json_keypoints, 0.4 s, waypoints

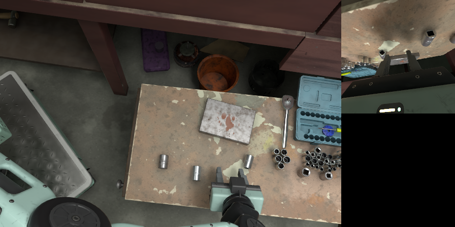R 646 -558 47, 44 47 -77, -73 68 0, 44. Camera 478 -520 845, 18 22 -96, 78 -63 1
{"arm": {"points": [593.6, -613.7, 138.8, 669.8, -579.6, 46.8, 622.9, -535.6, 46.7]}}

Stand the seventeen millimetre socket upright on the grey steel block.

{"arm": {"points": [629.4, -613.6, 140.8, 709.7, -591.2, 48.7, 669.9, -540.5, 48.9]}}
